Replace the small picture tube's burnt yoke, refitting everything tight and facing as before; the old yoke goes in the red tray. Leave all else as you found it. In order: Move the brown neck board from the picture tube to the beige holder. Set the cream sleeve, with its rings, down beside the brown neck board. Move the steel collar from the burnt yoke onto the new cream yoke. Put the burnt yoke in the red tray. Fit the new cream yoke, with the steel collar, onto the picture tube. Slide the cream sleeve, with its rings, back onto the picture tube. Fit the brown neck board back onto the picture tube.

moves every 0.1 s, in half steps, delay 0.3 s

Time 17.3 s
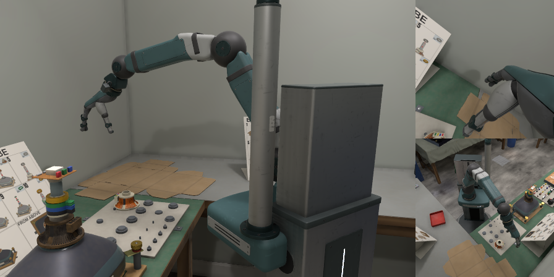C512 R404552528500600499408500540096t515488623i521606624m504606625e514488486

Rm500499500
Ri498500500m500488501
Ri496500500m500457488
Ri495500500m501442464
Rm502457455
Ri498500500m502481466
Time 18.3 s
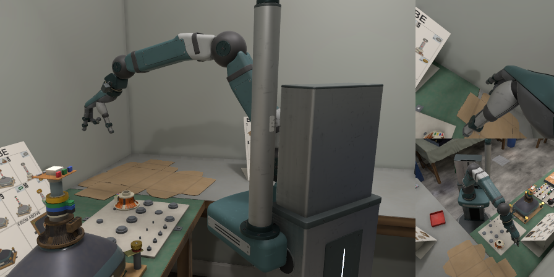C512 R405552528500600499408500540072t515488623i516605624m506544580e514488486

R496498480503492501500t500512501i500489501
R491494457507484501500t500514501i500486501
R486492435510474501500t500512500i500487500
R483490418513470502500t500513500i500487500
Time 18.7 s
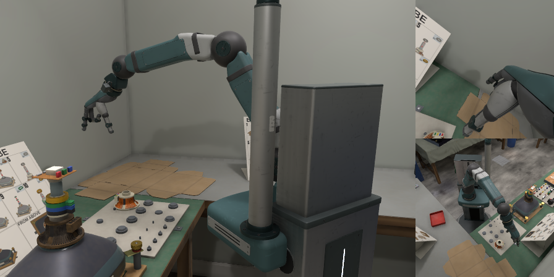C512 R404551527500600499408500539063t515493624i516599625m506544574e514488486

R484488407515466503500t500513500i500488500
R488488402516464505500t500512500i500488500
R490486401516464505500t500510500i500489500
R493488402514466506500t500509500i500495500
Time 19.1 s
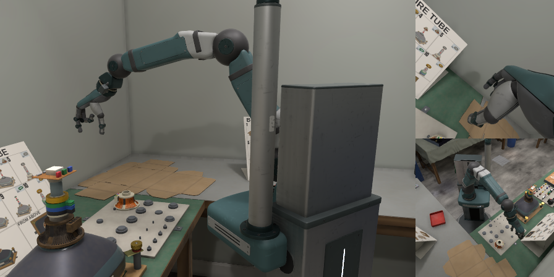C512 R401550514498600507402496522039t515509624i516582625m506544574e516486481

R494488401514466506500t500499500i499500500
R499488401514466506500t500506499i500491499m500500499
R503488401516464505500t500502500i500497500m500499500
R505488400514464506500t501511498i501490498m500500499
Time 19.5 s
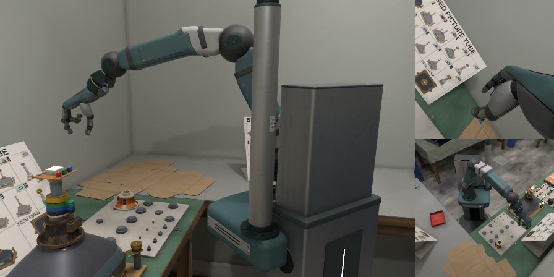C512 R399547495491598518400492496021t515522625i516572625m506544574e520484476

R510490399515466508500t500501500i500502500m500500501
R513488402515466508500
R516488403515466508500i499505501
R518488402514466509500
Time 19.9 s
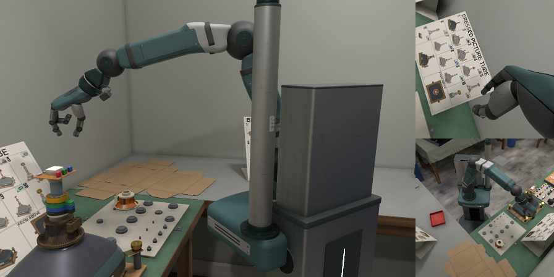C512 R400545476482595525405490470012t516527624i516565624m506544573e524483472

R522490402515466510500
R526488404515466510500
R529488407515466510500
R532488408515466510500
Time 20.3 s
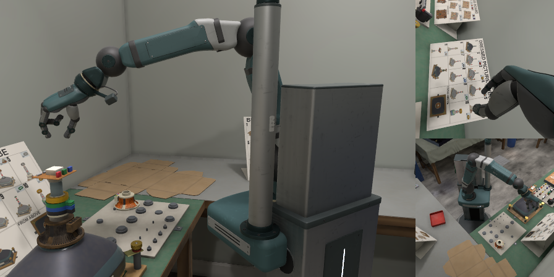C512 R402542457469590530416489447017t515525624i515569625m506544574e529482469

R535488409516466512500
R538488409516466512500
R540488410514466513500
R546488412514466513500
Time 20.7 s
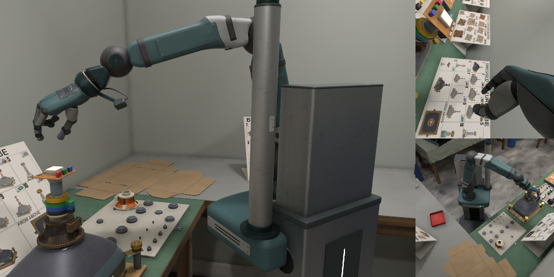C512 R408539439455584531432490427017t515525624i515569625m506544574e534480467

R549486414513468516500
R551488418513468516500
R550488421512468514500
R545490432511472512500
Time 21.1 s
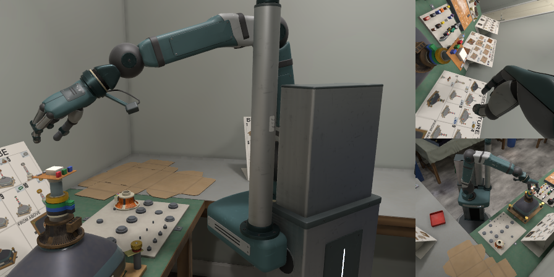C512 R415537421440575527453494412017t515525624i515569625m506544574e539480467

R536492449507480510500
R523496467504488507500
R513498482502494504500
hold
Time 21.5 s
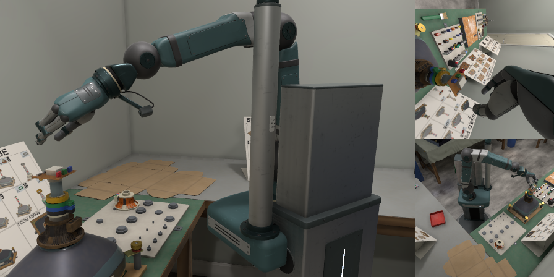C512 R424534407428566520472498404017t515525624i515569625m506544574e543479468

hold
hold
R500500500
R500502500
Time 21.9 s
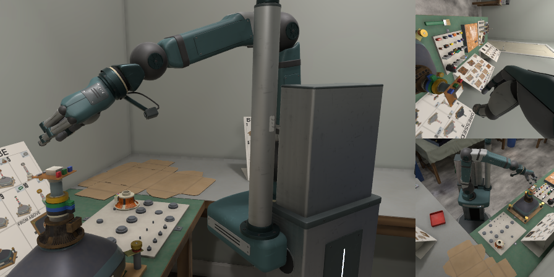C512 R426534404425564517476498403017t515525624i515569625m506544574e544479468

R500514500
R500530500
R500544500499500498500
R500552500
R500548500
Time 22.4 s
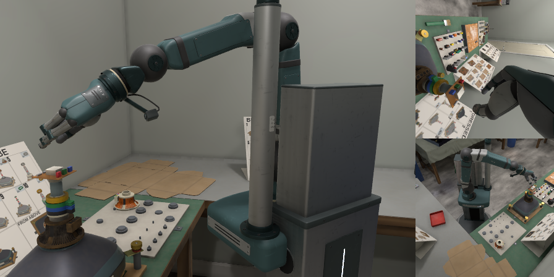C512 R426536403425564517476498403017t515525624i515569625m506544574e543479467

R500538500500500500500
R500524500
R502518499
R502510499
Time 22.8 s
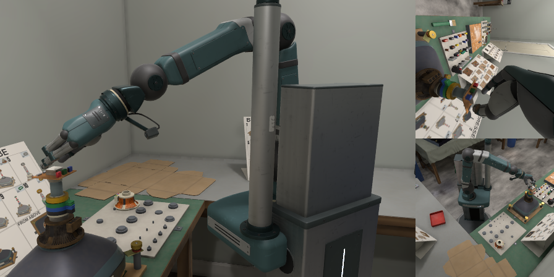C512 R426546403426565517476498403017t515525624i515569625m506544574e541479466

hold
hold
Rt501504500i500496500
hold
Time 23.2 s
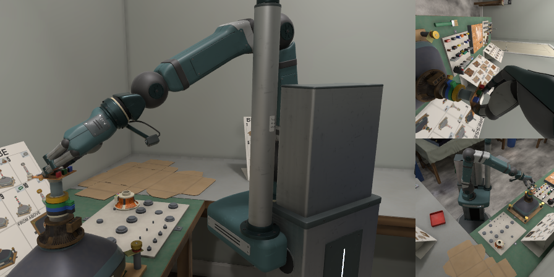C512 R426548403426565517476498403017t514525624i515569625m506544574e540480465

Rt501504500i500495500
Rt501504500i500495500
Rt501504500i500495500
Rt501504500i500499500
Rt502511497i502488496m500500499
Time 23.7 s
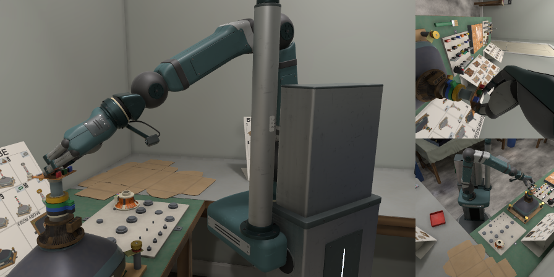C512 R426548403426565517476498403012t514528624i515565626m506544574e540480466

Rt503524492i504475490m500500497
Rt504529488i505470486
R500498500t505532486i506468485m500500497
R500494500t504528488i505471487m500500497
R502494499t504531487i505468485m500500497
R502490499t504532485i505467483m500500497
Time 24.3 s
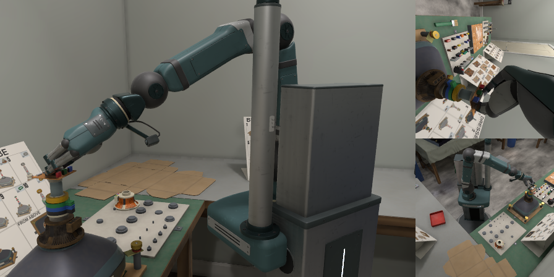C512 R426548403426565517476498403008t515531624i516563625m506544571e540480465

R502488499m500500497
R500484500t503533485i505468484m500500497
R503484501m500500497
R501488502t503527489i504472488m500500497
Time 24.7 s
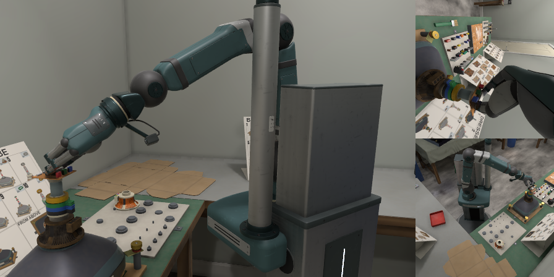C512 R426548403426565517476499403008t515530624i516562625m506544568e540480466

R498478505t503520493i503479492m500500497
R499464514500502500500t502514496i501485495
R497466533500506500500m500501498
R496480556500510500500
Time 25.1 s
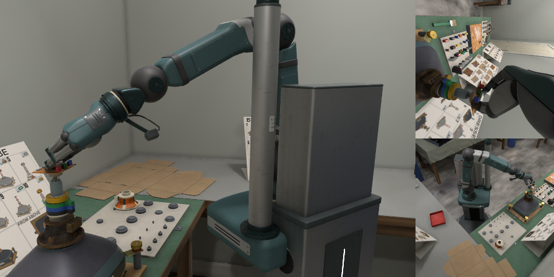C512 R426544404426565518476499403008t514530624i517563625m507544564e541479466

R493500581500516500500
R492514595500520500500
R490532601500520500500t503518494i503483494m500500501
R489548599500520500500t503521493i503480493
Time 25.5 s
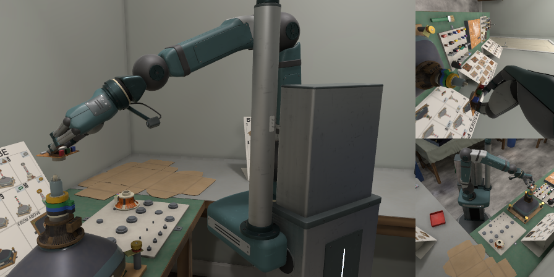C512 R426540414427565522469498405010t514529624i515563625m507545562e546479469

R491566593502520499500t503524491i504477491
R492576586502518499500t503527490i505474489
R492582582500518500500t504530487i506470486
R492584579500518500500t504533485i507467484
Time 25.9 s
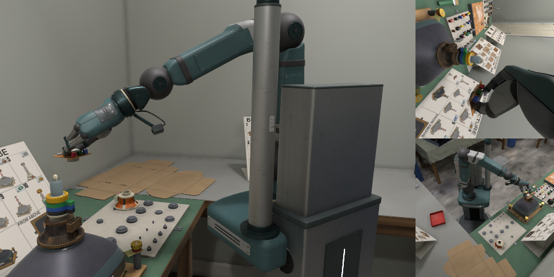C512 R424549433431565532456498410009t515530624i515563625m507545563e548479471

R492582579500518500500
R494582578503516501500
R494584578503516501500t504532486
R494584578500518500500
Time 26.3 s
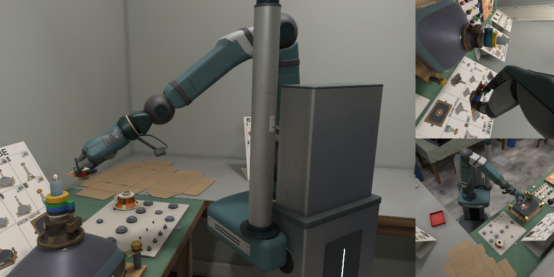C512 R423566449436565540446498416008t515531624i515563625m507545563e541479469

R492584579500518500500
R492582579500518500500
R494580574500516500500
R495578566500514500500
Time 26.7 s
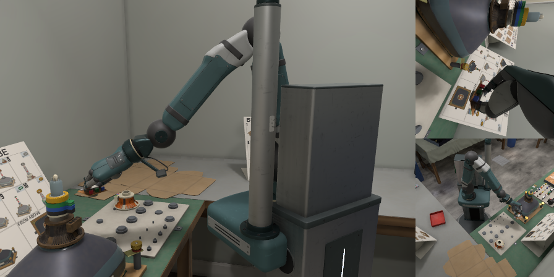C512 R422583465441565548436498423008t515531624i515563625m507545563e529481469

R496580552503510501500
R498582538502508499500
R500572521500504500500t503530487i506469485
R500558509t502523491i505476490m500500499
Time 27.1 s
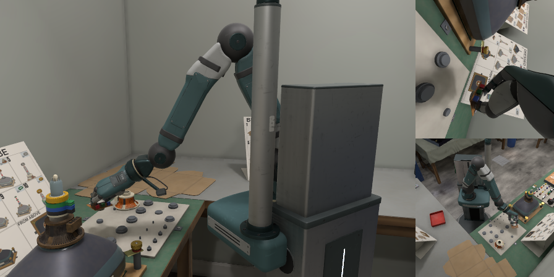C512 R421600478446565554429499430008t515531624i515563625m507545563e513487471

R501540502t501516495i503483494m500501499
R500526500t501514496i498484494
R500512500t504513496
R500504500500500500500t506515496i499485495m500500501
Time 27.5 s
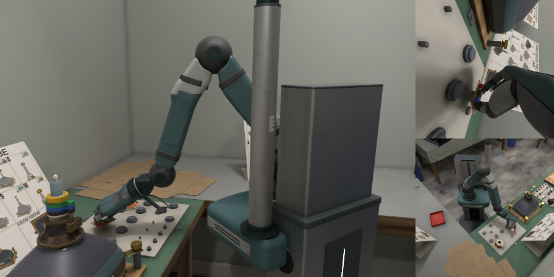C512 R421612481447565555427499431007t513531623i525562625m507545562e501494473

R500502500
hold
Rt503513497i502488497
Rt501505499i501495499
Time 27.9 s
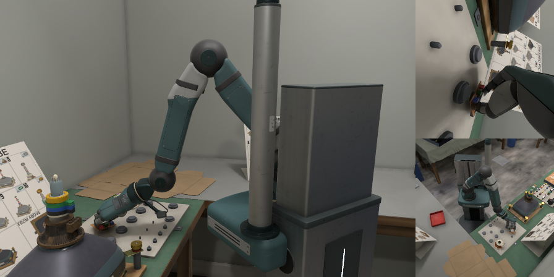C512 R421614481447565555427498431010t514529624i515563625m507546562e500495473

R500500500t500499500i500501500
Rt500497500i500503500
Rt500495500i500504500
Rt501484500i500516500m500500502
Rt501474500i500531499m500497505
Rt501471500i501538497m500500506
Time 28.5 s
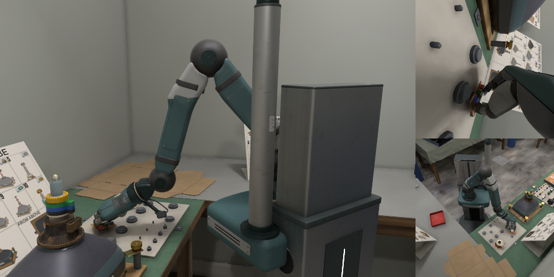C512 R421614481447565555427499431014t514526624i515566625m507546563e500495473

Rt500482500i500519499m500499508
Rt500493499i500503500
Ri499494502m500499505
Rt500501500i500496501
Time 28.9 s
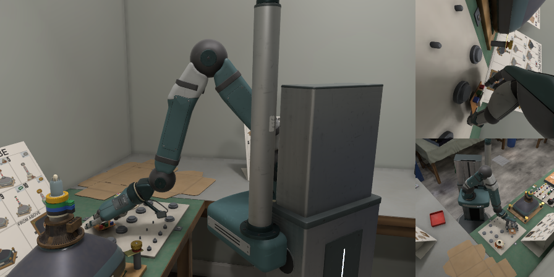C512 R421614481447565555427499431062t515497625i516603624m507544569e500495473

R500498500
R500488500
R502478499
R502464499
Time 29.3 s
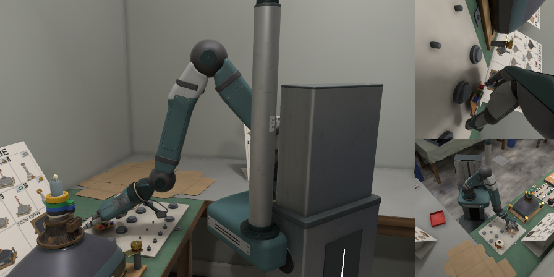C512 R421614481447565555427499431058t515497624i515597626m507543574e500495473

R500454500
R500456500
R501466502
R501482502
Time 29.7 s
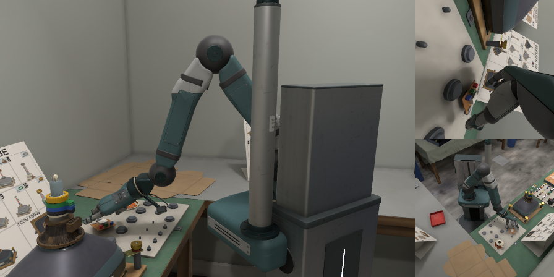C512 R421607480447565555427499431058t515497624i515597626m507543574e506491472

hold
hold
hold
hold
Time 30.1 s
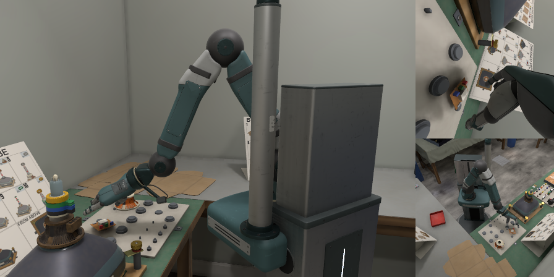C512 R421603481447565555427499431058t515497624i515597626m507543574e510488472

Rt500498500i502503500m499501510
Rt500495499i505506499m498508529
Rt501493499i507508499m499535546
Rt501493499i506506499m500554539
Rm502551520
Rm502529503
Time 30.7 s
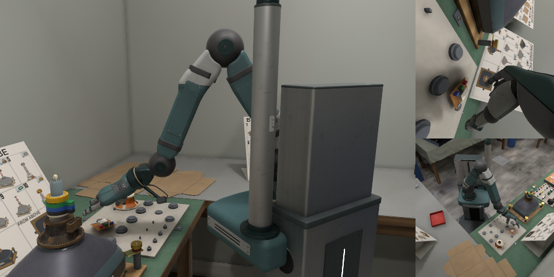C512 R421603481447565555427499431065t515494624i519601625m505546596e510488472

Ri501500500m501514499
hold
R500490500t500510501i500490501m500488500
R497470499t500511501i500488501m500488500
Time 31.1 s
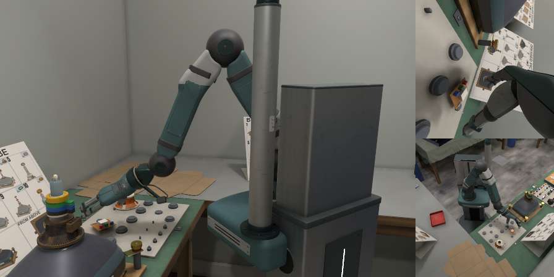C512 R421603481447565555427499431096t515488623i523606624m506602625e510488472

R500448496499500498500t500514501i500487500m500488500
R500430487495500496500t499512500i500489500m500488500
R501422472491500491500t499512500i500488500m500488500
R500424454483502486500t500504500i500498500m500498500
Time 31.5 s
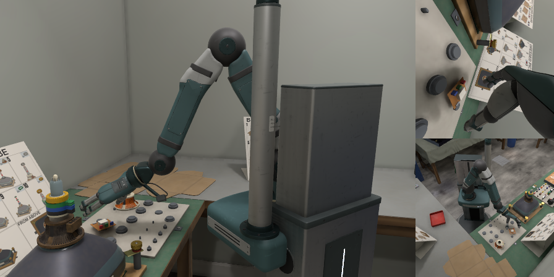C512 R421599480447565555427499431082t516498624i524595626m506594625e515486472

R501428438479504482500t501515499i500493500m500494499
R501428427474506477500t500502500i500499500m500498500
R500426420471508475500t501514499i500491500m500491499
R501428418471512475500t500497500i500499500m500499500
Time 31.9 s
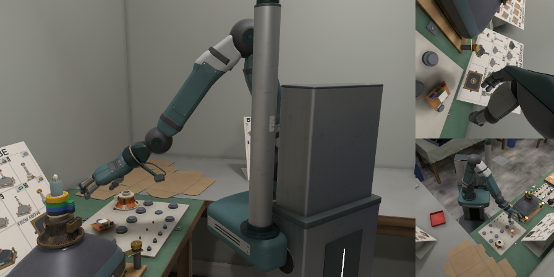C512 R421584473453573549427498432061t515509624i524585626m506585625e530481470

R501430418472514477500
R500432420471516479500
R500434425472518481500
R501438427472522481500
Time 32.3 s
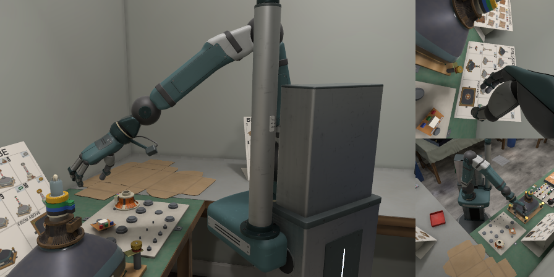C512 R422570457469588536422498437047t516517624i524579626m506579625e536480469

R502440428473522483500
R501442427472524486500
R502444419473522487500
R505450409475516488500
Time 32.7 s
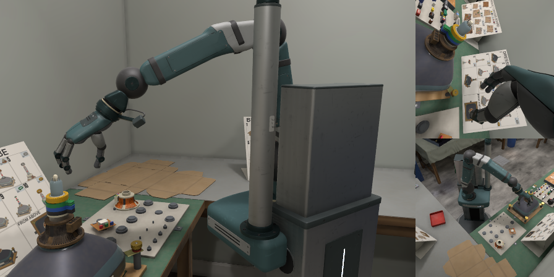C512 R423556442486597520414498449053t515513624i524580626m506580625e536480468

R507462399482506492500
R507476394488498495500
R508492400492492498500
R507512417497488499500
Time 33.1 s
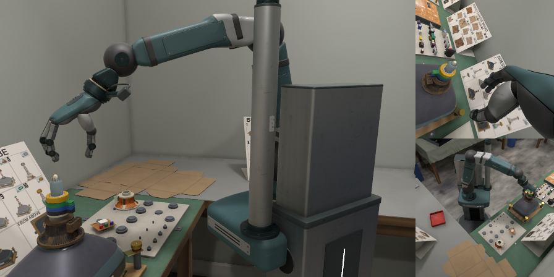C512 R424546425496600504408498462053t515513624i524580626m506580625e533481465

R506534440498490501500
R504556466498494501500
R503566485
R503558496
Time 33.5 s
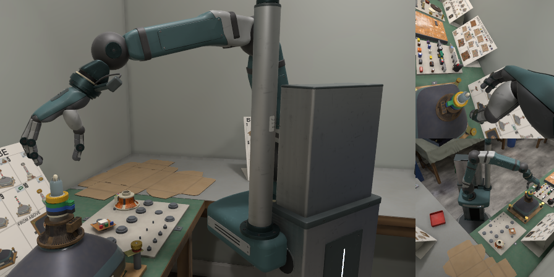C512 R425545407498600500410498456053t515513624i524580626m506580625e528482461

R502544499
R502530499
R500520500
R500510500
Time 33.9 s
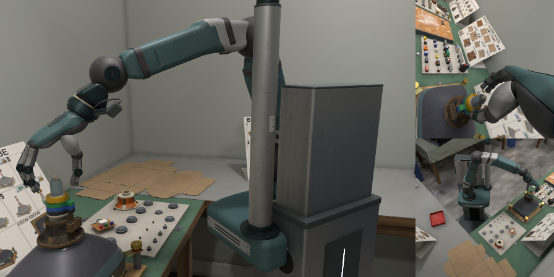C512 R425557404498600499411498455053t515513624i524581626m506580625e526483459

hold
hold
hold
Rt500505500i500495500m500495500
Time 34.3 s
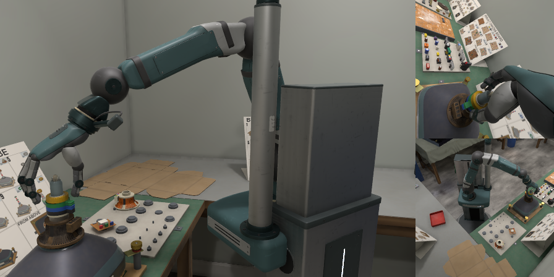C512 R425561403498600499411498455053t515513624i524581626m506580625e525483459

hold
Rt500505500i500495500
Rt500504500i500495500m500496500
Rt500504500i500494500m500496500
Rt500504500i500494500m500496500
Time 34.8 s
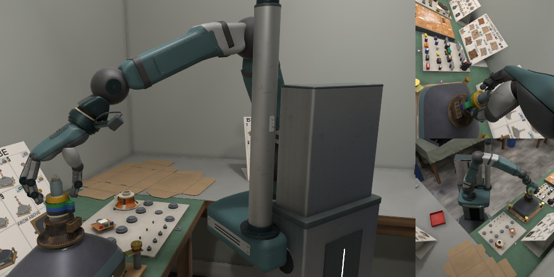C512 R425561403498600499411498455044t515517624i524576626m506576625e525483459

Rt500499500i500494500m500496500
Ri500497500m500496501
Ri500499500m500496501
Rm500495500
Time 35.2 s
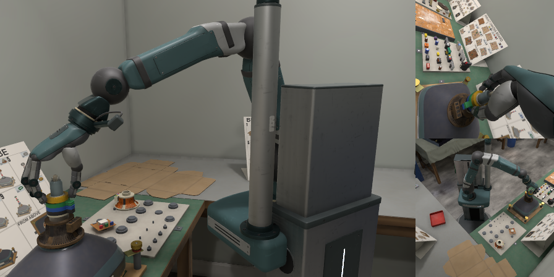C512 R425561403498600499411498455036t515518624i524569626m506570625e525483459

Rt500507500i500495499m500497499
Rt501521496i499488497m500491496
Rt503533490i498482494m499486493
Rt503536488i497481494m499483493
R501498502t504536487i497480493m499482492
R501496502m500482493
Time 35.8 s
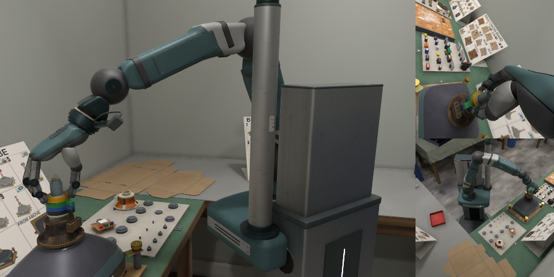C512 R425561403498600499411498455031t515521624i525567625m506568625e525483459

R501494502
R501490502
R501488502
R501486502
R501486502
R500490500
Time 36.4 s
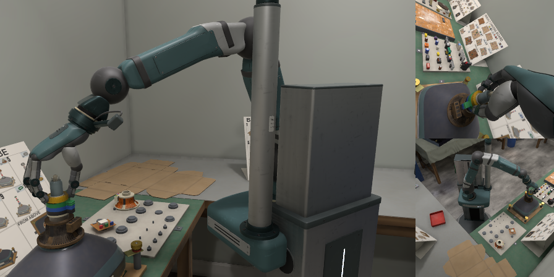C512 R425560404498600499411498455031t515522624i526567625m507568625e526483459

R501480502
R503464501
R500444500
R500424500
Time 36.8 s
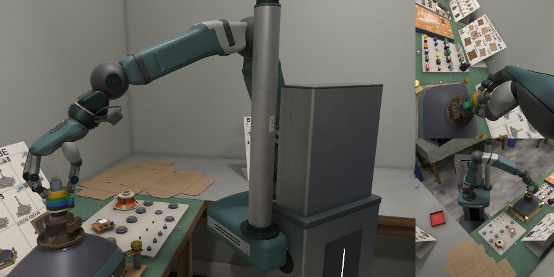C512 R425557404498600499411498455030t515522624i526567625m507568625e527483459

R500416504
R500424509500502500500
R499442523500504500500
R495464546500508500500
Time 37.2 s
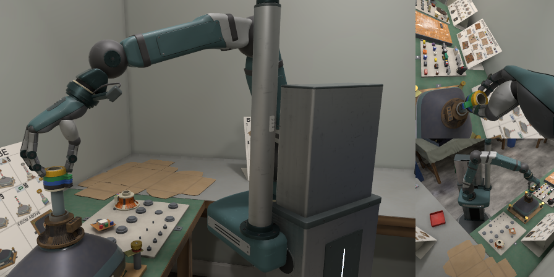C512 R425543404498600499411498455030t515522624i526567625m507568625e529482461

R491488568500514500500
R489510590500518500500
R489528597500520500500
R489550597502520499500t505535487i495479493
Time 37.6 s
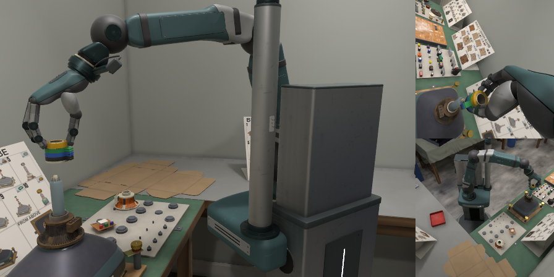C512 R424535412498600499408497460030t515522624i526567625m507568625e532481463

R488570588502518499500
R489586576502516499500
R491592568500514500500
R492594566501512502500
